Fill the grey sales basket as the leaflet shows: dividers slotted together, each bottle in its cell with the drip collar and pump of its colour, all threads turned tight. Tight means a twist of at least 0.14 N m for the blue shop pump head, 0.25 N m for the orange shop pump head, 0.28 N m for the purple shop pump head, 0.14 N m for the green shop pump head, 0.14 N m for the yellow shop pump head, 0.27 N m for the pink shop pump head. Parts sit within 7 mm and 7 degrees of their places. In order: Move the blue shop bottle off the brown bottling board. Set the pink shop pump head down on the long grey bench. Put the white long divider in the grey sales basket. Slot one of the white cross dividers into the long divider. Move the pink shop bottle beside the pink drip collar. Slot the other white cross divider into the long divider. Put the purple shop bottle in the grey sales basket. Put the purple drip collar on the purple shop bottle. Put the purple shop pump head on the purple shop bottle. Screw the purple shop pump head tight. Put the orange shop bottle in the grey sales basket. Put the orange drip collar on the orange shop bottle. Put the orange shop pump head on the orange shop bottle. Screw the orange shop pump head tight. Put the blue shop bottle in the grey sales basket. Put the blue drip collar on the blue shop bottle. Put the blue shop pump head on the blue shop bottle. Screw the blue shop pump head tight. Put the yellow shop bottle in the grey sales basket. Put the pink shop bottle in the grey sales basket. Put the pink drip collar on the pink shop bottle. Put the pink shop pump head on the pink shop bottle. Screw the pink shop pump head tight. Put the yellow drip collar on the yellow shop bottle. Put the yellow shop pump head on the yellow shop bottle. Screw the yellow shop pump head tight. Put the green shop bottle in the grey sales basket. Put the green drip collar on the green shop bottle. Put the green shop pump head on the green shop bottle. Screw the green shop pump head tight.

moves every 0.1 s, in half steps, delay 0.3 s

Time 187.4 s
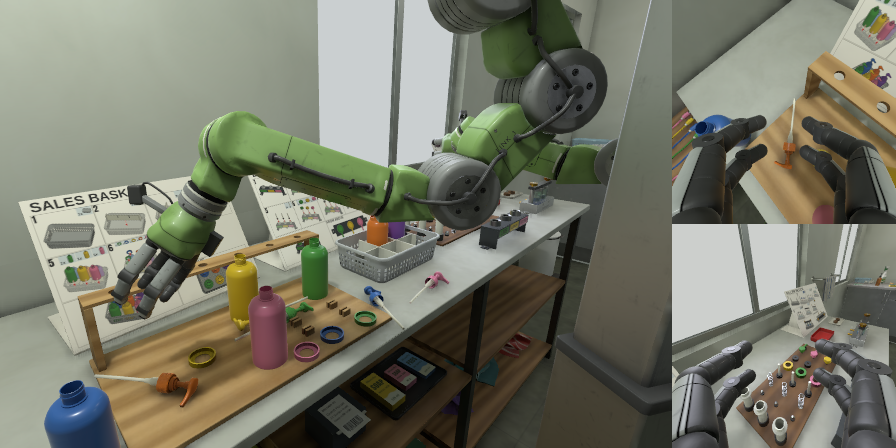C518 R587532529514524596599500485068t518458647i518542647m482542646r482458647e630523412 L431563368446584492495507600038t519527647i518473647m482473647r482527646e540527379

L509512497528446488500
L506510498526444489500
L504514499524442489500
L504516499524442489500
L503516497526442489500
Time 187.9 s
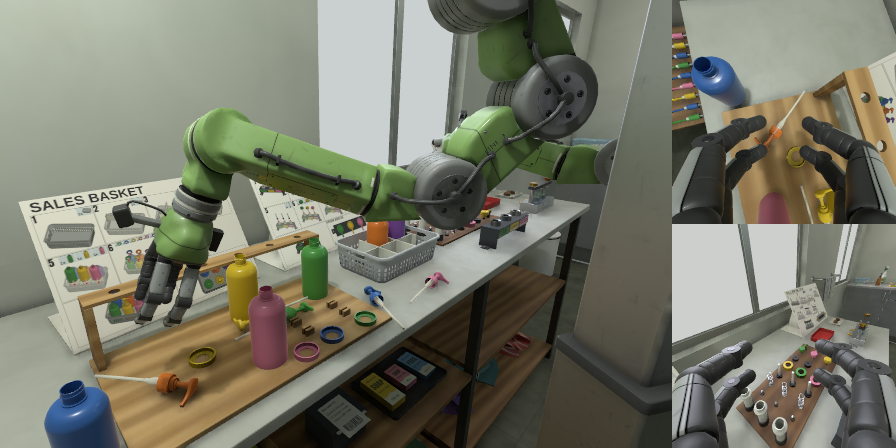C518 R587532529514524596599500485068t518458647i518542647m482542646r482458647e630523412 L434567368459591492446483582038t519527647i518473647m482473647r482527646e535527378

L503516497524442489500
L502516499522442490500
L502516499517440489500
L503518497515440488500
L504516499512440487500
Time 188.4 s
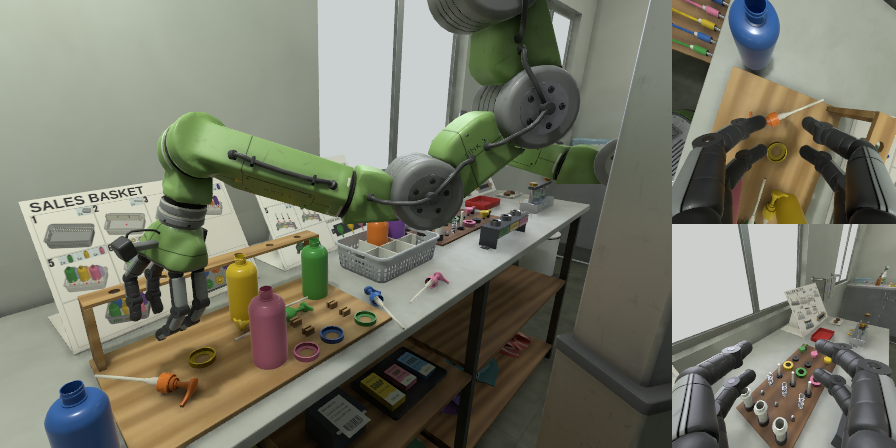C518 R587532529514524596599500485068t518458647i518542647m482542646r482458647e630523412 L434573367473596494410477536038t519527647i518473647m482473647r482527646e527527377

L504516499510438488500
L502516499509438488500
L504518499510438488500
L503518497511440490500
R504498499 L503518497507438489500
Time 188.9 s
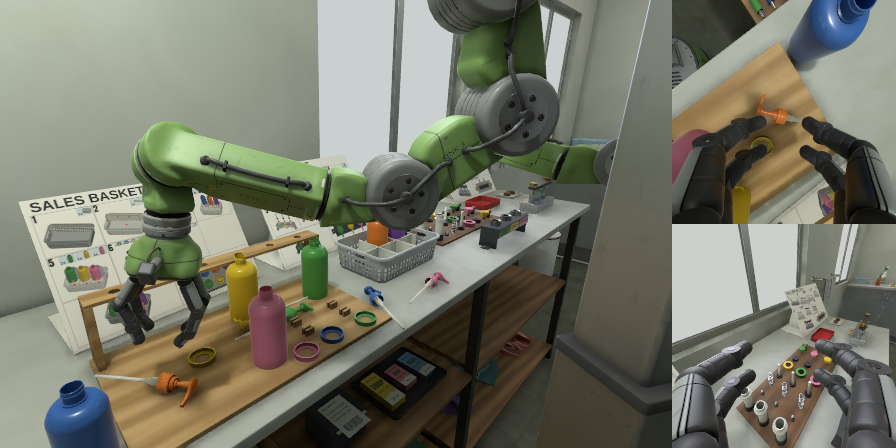C518 R587532529514524596599500485068t518458647i518542647m482542646r482458647e630523412 L435578367488599493404487477038t519527647i518473647m482473647r482527646e519527377

L504516499502438487500
L502516499498438488500
L502518499496438489500
L504518499497438486500
L503518497497440486500
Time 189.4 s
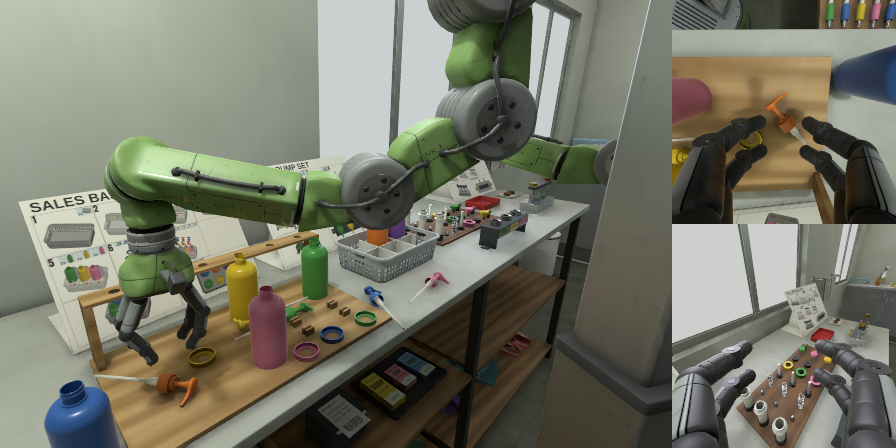C518 R587532530514524596599500485068t518458647i518542647m482542646r482458647e630523412 L435584367503600495433498426038t519527647i518473647m482473647r482527646e510526376

L503514497496442489500
L501512497497448491500
L504518499498466494500
L504520499499484498500
L504514499500494500500
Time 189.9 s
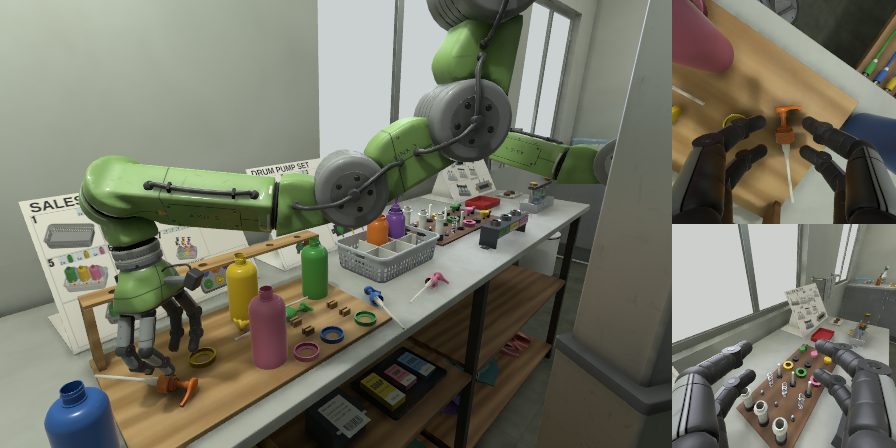C518 R587532530514524596599500485068t518458647i518542647m482542646r482458647e630523412 L436589367517598497482500402038t519527647i518473647m482473647r482527646e502525375

L502502499500498500500
hold
hold
L503506497502506506500
L505516496502510512500
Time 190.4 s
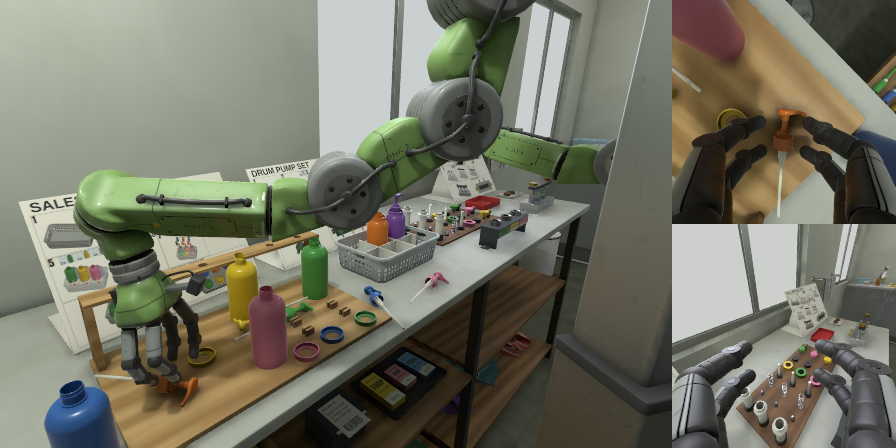C518 R587532530514524596599500485068t518458647i518542647m482542646r482458647e630523412 L436592367519598498490500400038t519527647i518473647m482473647r482527646e501526375

L506524498
L504528499
L502524499501500502500
L502518499
L502510499
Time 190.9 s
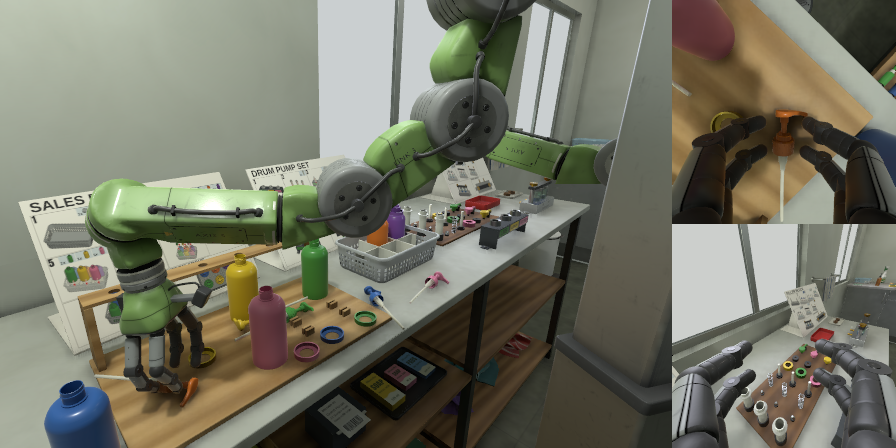C518 R587532530514524596599500485068t518458647i518542647m482542646r482458647e630523412 L437597367514599498486500401038t519527647i518473647m482473647r482527646e504529375

hold
L504498499
hold
Lt500497500i500503500m500503500r500498500
Lt500495500i500506500m500505500r500496500
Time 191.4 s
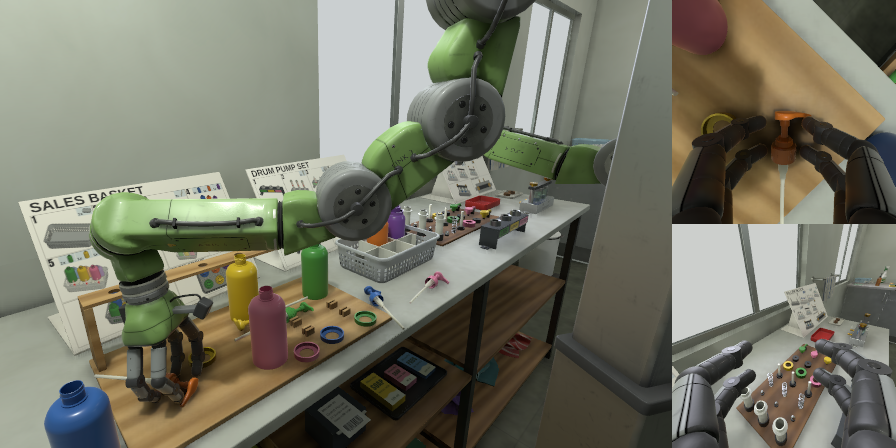C518 R587532530514524596599500485068t518458647i518542647m482542646r482458647e630523412 L436600367513599498486500401038t519527647i518473647m482473647r482527646e504530375

hold
Lt500495500i500506500m500505500r500496500
Lm500504500r500496500
Lt500496499i500507498m500506498r500495499
Lt500487495i500519492m500519493r500482494
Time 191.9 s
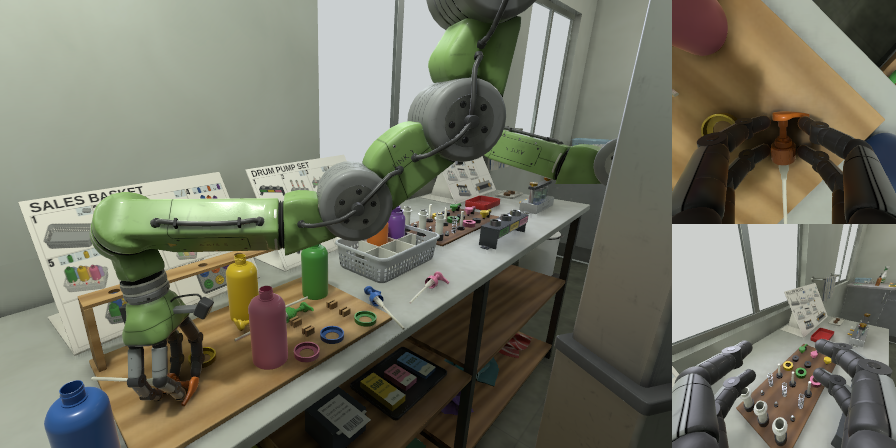C518 R587532530514524596599500485068t518458647i518542647m482542646r482458647e630523412 L436600367513599498486500401027t519522647i518478647m482478647r482523646e505530375

Lt500480491i500529486m500529486r500472487
R504498501 L504496499t500484493i500524489m500524489r500475489
R518498508 L501476497t500499500i500507497m500514495r500484494
R533498520 L501452497t500505503i500501500m500507498r500490497
R546500532 L502424499t500508503i500498501m500504499r500493498
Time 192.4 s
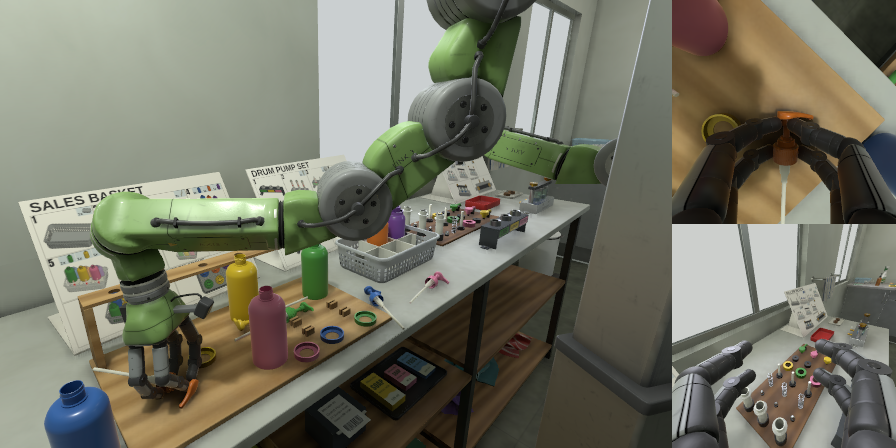C518 R587532530514524596599500485068t518458647i518542647m482542646r482458647e630523412 L437599367514599498486500401002t518508642i518490643m482483645r482521646e505530375

R553500536 L502402499t500508503i500496502m500503500r500494499
R547498530 L502390499t500507503i500491504m500498502r500497501
R533498520 L499390504i500491503m500499501
R516498509 L489396521502504499500i500494502r500496500
L478408540503510503500i500498500
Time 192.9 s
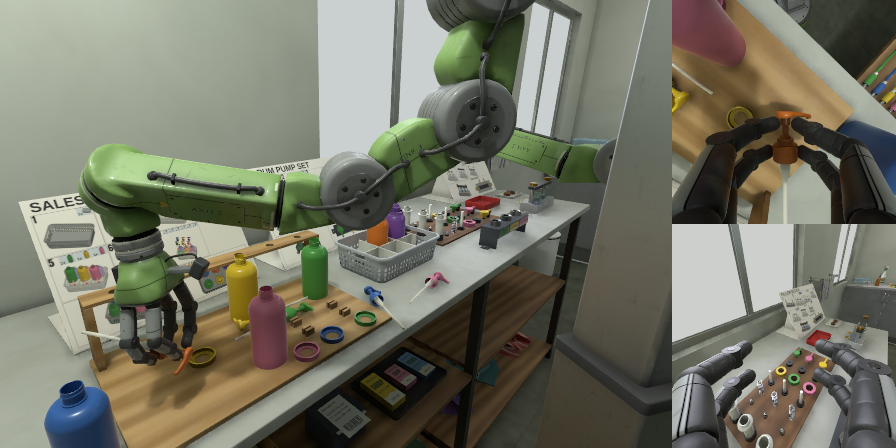C518 R598532538514524596599500485068t518458647i518542647m482542646r482458647e632523414 L437578367512599498486500401014t518516645i518486645m482481646r482522647e505524375

L471434555509530512500r500496499
L469460567514550521500r500496499
Re500502500 L463478579516558526500m500503499r500496499e505492519
L458490590516558526500m500504499r500496499
L458494596518556527500
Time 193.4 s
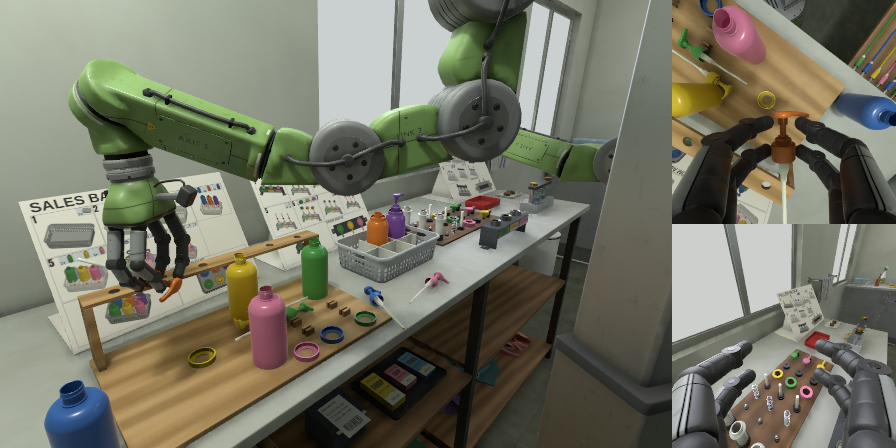C518 R599532539514524596599500485068t518458647i518542647m482542646r482458647e632523414 L430558379504600502465504407022t518519647i518481647m482479647r482520647e502515378

L463496597518558527500m500505499
L475492596519558529500r500495499
L490490595518558532500r500495498
L508484597511556536500m500505498
L525482597505554543500m500506498
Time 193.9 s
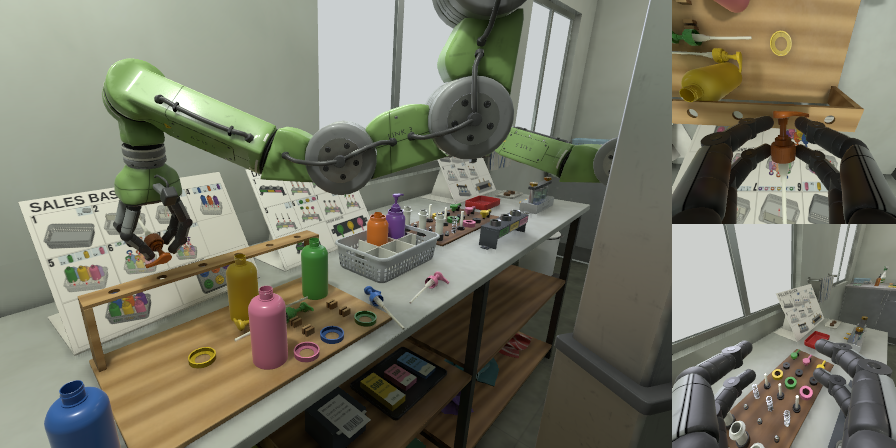C518 R599532539514524596599500485068t518458647i518542647m482542646r482458647e632523414 L419556406486597521420501440022t518519647i518481647m482479647r482520647e501517384

L541478596502552546500
L553476594501550544500
L560474589500548542500m500506498
L562476584500548542500r500494498
L562476584500548542500m500507498e558532496
